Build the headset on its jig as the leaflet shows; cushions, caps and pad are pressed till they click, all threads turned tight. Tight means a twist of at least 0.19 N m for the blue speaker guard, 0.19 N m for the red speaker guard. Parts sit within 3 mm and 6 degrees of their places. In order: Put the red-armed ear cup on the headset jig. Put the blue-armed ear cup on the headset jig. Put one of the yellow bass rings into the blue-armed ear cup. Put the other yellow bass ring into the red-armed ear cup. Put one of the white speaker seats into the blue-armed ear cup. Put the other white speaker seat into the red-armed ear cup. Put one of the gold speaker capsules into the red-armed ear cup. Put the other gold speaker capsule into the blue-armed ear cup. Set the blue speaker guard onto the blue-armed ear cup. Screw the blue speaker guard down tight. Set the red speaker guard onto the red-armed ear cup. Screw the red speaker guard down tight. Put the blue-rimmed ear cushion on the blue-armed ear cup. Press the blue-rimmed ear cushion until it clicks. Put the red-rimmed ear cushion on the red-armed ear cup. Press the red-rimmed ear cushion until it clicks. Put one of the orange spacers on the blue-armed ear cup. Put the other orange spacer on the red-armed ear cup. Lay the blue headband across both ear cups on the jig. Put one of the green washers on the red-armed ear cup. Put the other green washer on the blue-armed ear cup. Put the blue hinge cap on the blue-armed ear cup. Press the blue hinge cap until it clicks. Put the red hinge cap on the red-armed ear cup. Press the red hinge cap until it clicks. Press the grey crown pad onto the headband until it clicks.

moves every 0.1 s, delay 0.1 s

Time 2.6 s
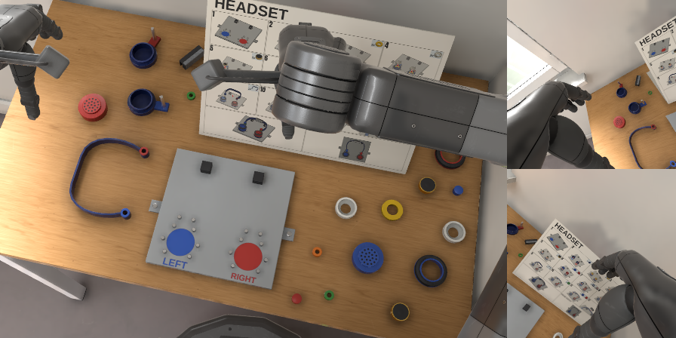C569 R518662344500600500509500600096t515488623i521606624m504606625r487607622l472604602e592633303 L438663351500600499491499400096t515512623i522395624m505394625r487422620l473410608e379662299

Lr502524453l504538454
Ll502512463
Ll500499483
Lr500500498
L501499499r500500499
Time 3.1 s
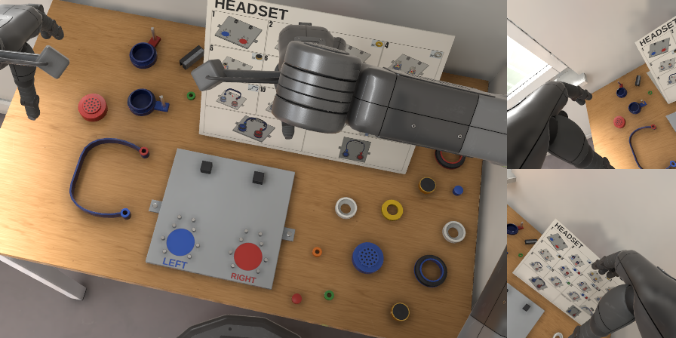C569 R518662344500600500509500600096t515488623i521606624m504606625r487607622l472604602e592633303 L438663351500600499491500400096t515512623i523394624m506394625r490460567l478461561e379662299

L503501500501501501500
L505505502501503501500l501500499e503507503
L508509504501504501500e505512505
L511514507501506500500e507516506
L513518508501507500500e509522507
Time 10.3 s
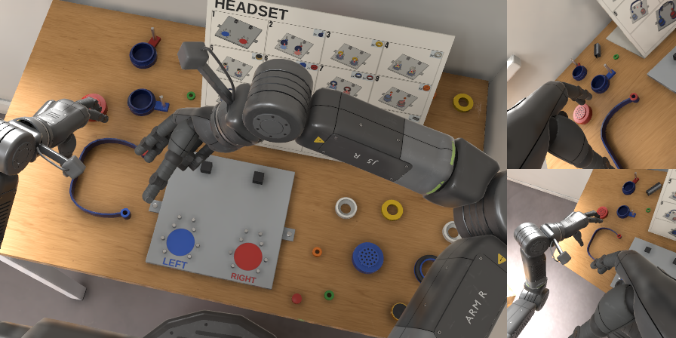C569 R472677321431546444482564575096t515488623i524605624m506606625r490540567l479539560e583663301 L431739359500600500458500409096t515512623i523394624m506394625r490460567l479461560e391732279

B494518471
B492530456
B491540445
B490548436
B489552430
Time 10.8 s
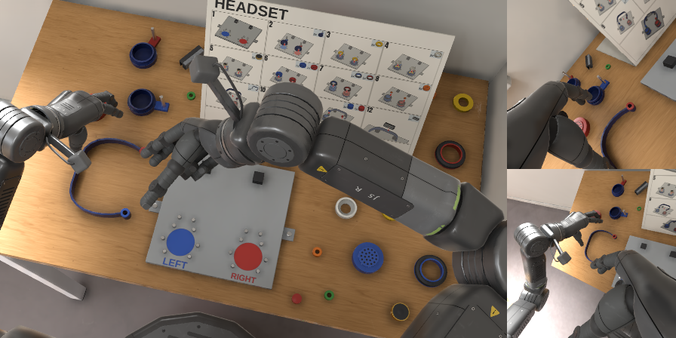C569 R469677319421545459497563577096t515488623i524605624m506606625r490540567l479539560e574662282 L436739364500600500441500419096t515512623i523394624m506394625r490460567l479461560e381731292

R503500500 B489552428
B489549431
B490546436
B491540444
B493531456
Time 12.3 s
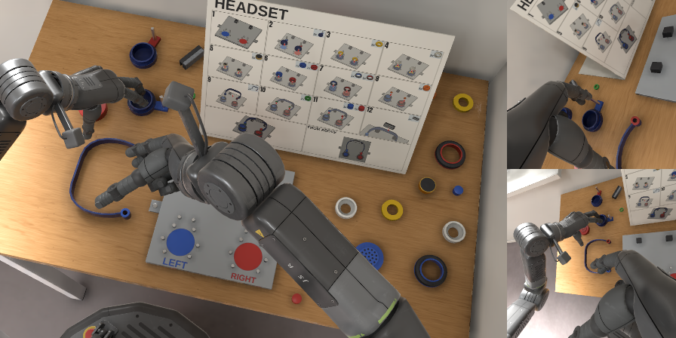C569 R463677319413545483518564575096t515488623i524605624m506606625r490540567l479539560e551663251 L443739372500600500421500439096t515512623i523394624m506394625r490460567l479461560e370732320

hold
R499498499500501502500
R496497500498502505500
R492495501497503509500
R489492502495505514500
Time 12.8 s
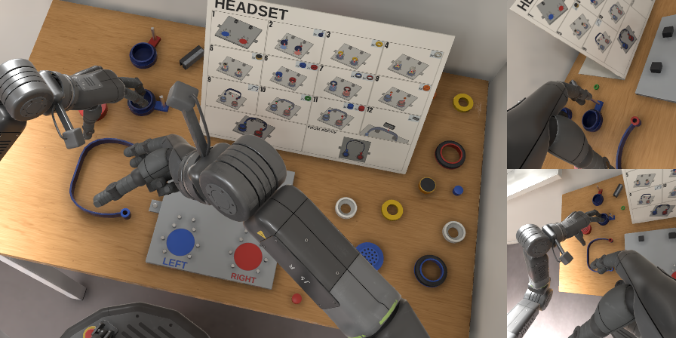C569 R461676320409539484515566573096t515488623i524605624m506606625r490540567l479539560e550664251 L443739371500600500421500439096t515512623i523394624m506394625r490460567l479461560e370732320

R488489503493508518500e500511498
R487486505491510523500e500513497
R487482507488512527500e500517497
R490479510485513532500e499523496
R494476513482514536500e498524496
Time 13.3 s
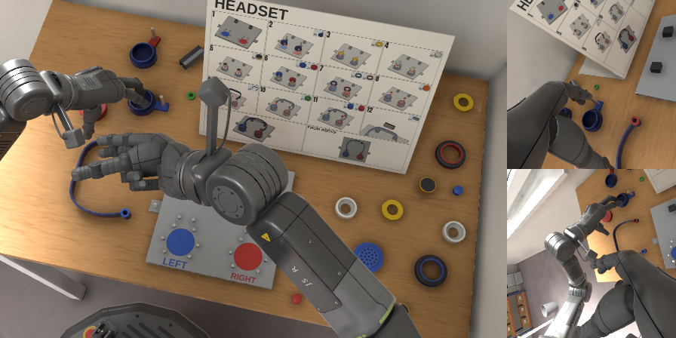C569 R454667324400496498496581558096t515488623i524605624m506606625r490540567l479539560e550672250 L443739371500600500421500439096t515512623i523394624m506394625r490460567l479461560e370732320

R501475517479516539500e498525494
R509477520476517542500e497528492
R518479524473517546500e495530491
R528485527470517549500
R538494531467518552500
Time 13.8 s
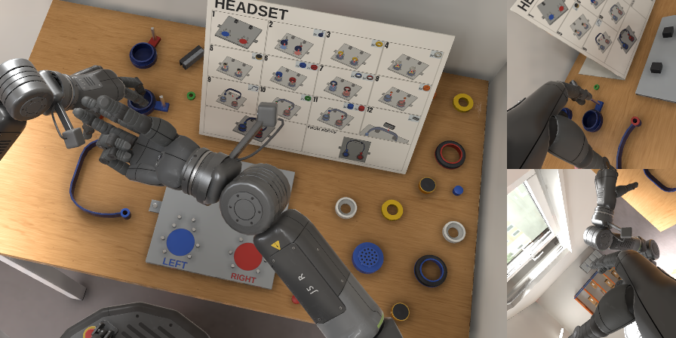C569 R462654337434437541444577530096t515488623i524605624m506606625r490540566l479539560e548686246 L443739371500600500421500439096t515512623i523394624m506394625r490460567l479461560e370731320

R547506532465518555500
R555520531464518557500
R561536527463519560500
R563550521464520561500
R562560513466521561500e486533481
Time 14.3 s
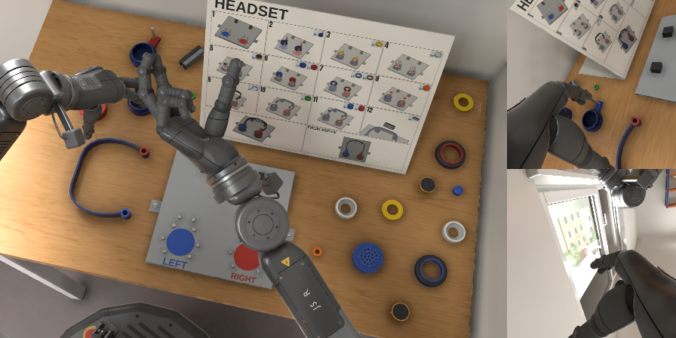C569 R494667354520457588404509527096t515488623i524605624m506606625r490540566l479539560e543703238 L443739371500600500421500439096t515512623i523394624m506394625r490460567l479461560e370731320

R559567504469523560500e486529481
R556567494471525559500e485527482
R551553486476525556500
R547527482483524552500e484520493
R541505479489523547500e484517499
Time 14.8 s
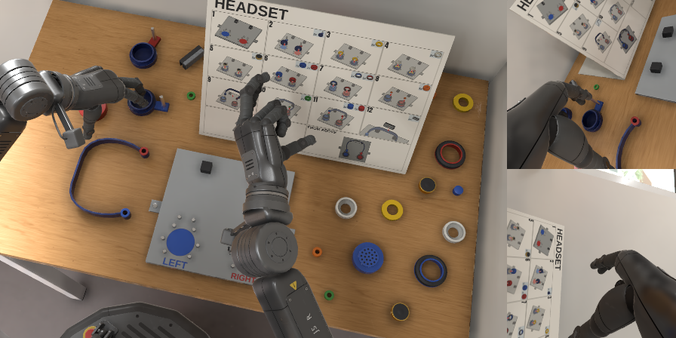C569 R523699350556542571450448570096t515488623i524605624m506606625r490540566l479539560e536715230 L443739371500600500421500439096t515512623i523394624m506394625r490460567l479461560e370732320

R534498475490521544500e484515502
R526499472491517541500e485513503
R519502469491514538500e486513502
R515510466489512533500e486513499
R516525461485510527500e485514491
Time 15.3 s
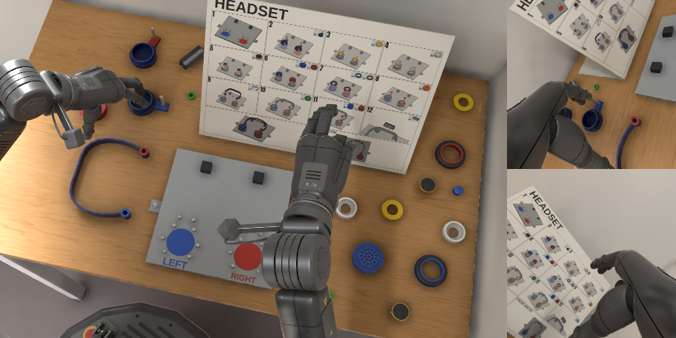C569 R535704332524586544517451586096t515488623i524605624m506606625r490540566l479539560e529723230 L443739371500600500421500439096t515512623i523394624m506394625r490460567l479461560e370732320

R520543456482509519500e485515481
R521553454480507513500e485516475
R519552455481505509500e486513475
R514544458483503507500e487510478
R510537462485502506500e489508480
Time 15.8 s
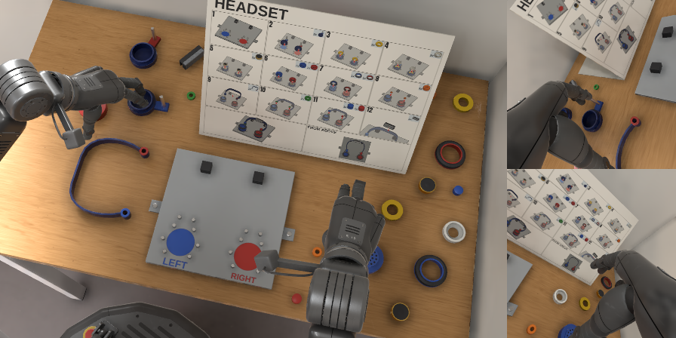C569 R543729309507599513532485593096t515488623i524605624m506606625r490540566l479539560e521730218 L443739371500600500421500439096t515512623i523394624m506394625r490460567l479461560e370732320

R507530467488502506500e491506484
R504523473490501505500e493504487
R503515481493501503500e495502491
R501508489496501502500e498501495
R501503495e499500498
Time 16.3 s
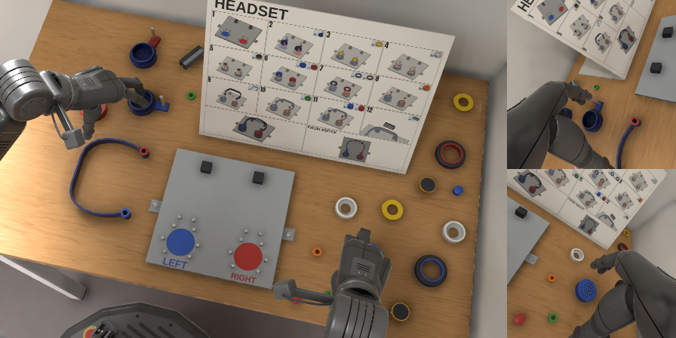C569 R544739298500600501535500594096t515488623i524605624m506606625r490540566l479539560e517732212 L443739371500600500421500439096t515512623i523394624m506394625r490460567l479461560e370731320

R500501498499500500500
R500499500
hold
hold
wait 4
L501501512500502500500t500496501i501507501m500504500
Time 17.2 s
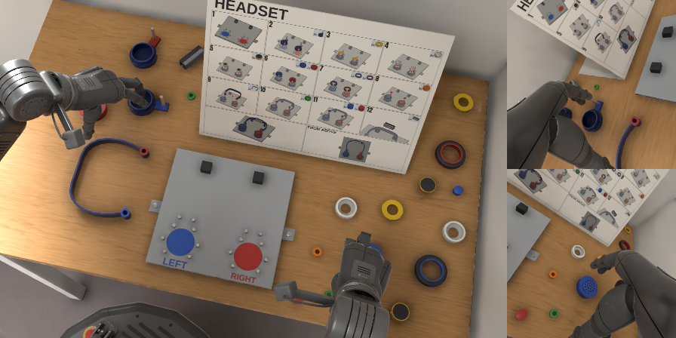C569 R544739298500600500535500594096t515488623i524605624m506606625r490540566l479539560e517732212 L443739371500600500421500439096t515512623i523394624m506394625r490460567l479461560e370731320

L503503525500504500500t500490501i501513501m500510500
L504505539500507500500t500489501i500514501m500512500
L505506548500509500500t500487500i500512500m500512500
R500499500 L506506554500509500500t500488500i500504500m500512500
L506506555500509499500t500494500i500504500m500505500
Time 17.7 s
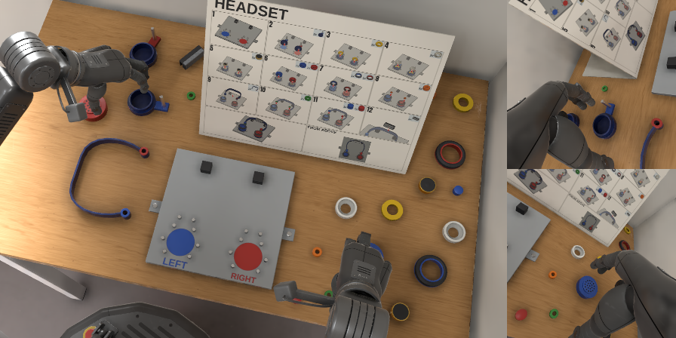C569 R544739298500600500535500594096t515488623i524605624m506606625r490540566l479539560e517732212 L446742391499600499414499449070t515496624i524412626m506410625r490460567l479461560e375725331

L506506554501510499500t500495500i500503500m500505500
L505506552501510500500t500492500i500504500r500499499
L505507545501508500500t501474497i499512499m500511498r500500498l500500498
L504508538501507500500t500495500i500503500m500503500r500500499l500500499
L503511528501506500500t500507500i500498500m500499500r500500501l500500501
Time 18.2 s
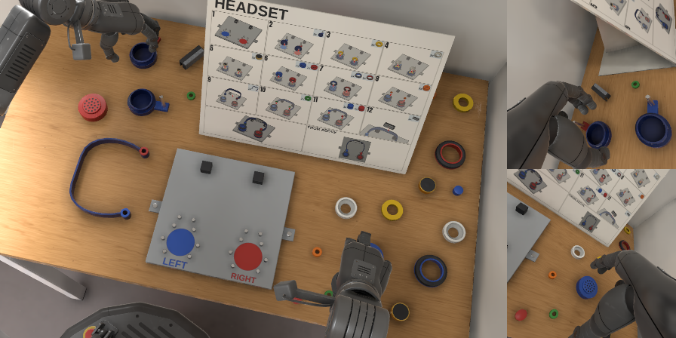C569 R544739298500600500535500594096t515488623i524605624m506606625r490540566l479539560e517732212 L448745414500600499408499462044t516479624i523420625m506419624r490460565l479461559e386712345

L502513519501504499500l500500501
L501514508
L501511502501501500500
hold
L500501499
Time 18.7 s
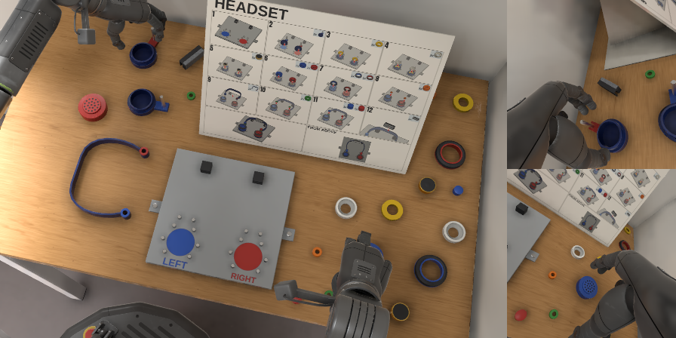C569 R544739298500600500535500594096t515488623i524605624m506606625r490540566l479539560e517732212 L449752421500600500406500467061t515491624i524416625m506415625r490460566l478461559e390709348

hold
hold
hold
L499505499
L498512499
L498517499500499500500
